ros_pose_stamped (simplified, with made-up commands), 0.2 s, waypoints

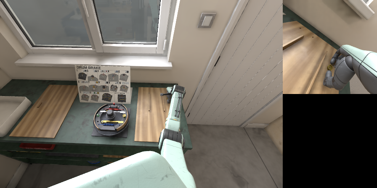R 495 618 7, 0 0 -100, 43 90 0, 17, tips 22 31 129, 23 82 130, 8 53 89, -14 48 79. Base. Head 70 48. Camera 57 74 804, 23 63 -74, 94 -34 0
pose: {position: {x: 0.4955, y: 0.6181, z: 0.0074}, orientation: {x: -0.219, y: -0.976, z: 0.000, w: 0.001}}
gripper: {position: 0.0169}
thumb: {thumb_x: 0.0221, thumb_y: 0.0314, thumb_z: 0.1289}
index: {index_x: 0.0228, index_y: 0.0818, index_z: 0.1305}
middle: {middle_x: 0.0084, middle_y: 0.0529, middle_z: 0.0891}
ring: {ring_x: -0.0136, ring_y: 0.0484, ring_z: 0.0795}
base: {forward: 0.0000, left: 0.0000, turn_left: 0.000}
head: {pan: 1.222, tilt: 0.837}

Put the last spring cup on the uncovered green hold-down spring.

pose: {position: {x: 0.4956, y: 0.6182, z: 0.0058}, orientation: {x: -0.219, y: -0.976, z: -0.001, w: 0.000}}
gripper: {position: 0.0166}
thumb: {thumb_x: 0.0221, thumb_y: 0.0319, thumb_z: 0.1290}
index: {index_x: 0.0226, index_y: 0.0818, index_z: 0.1304}
middle: {middle_x: 0.0084, middle_y: 0.0529, middle_z: 0.0892}
ring: {ring_x: -0.0136, ring_y: 0.0484, ring_z: 0.0796}
base: {forward: 0.0002, left: 0.0000, turn_left: 0.000}
